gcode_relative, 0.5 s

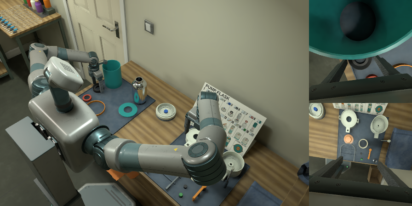R 436 -416 389, 0 0 -100, 0 -100 0, 128. L 533 522 34, 0 0 -100, -14 -99 0, 98. Base. Camera -221 -744 1393, 50 46 -73, 69 -72 1

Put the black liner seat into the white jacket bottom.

T2 G91 G1 X-0.1 Y-0.1 Z-1.1 A0.0 B0.2 C0.0 S76.4
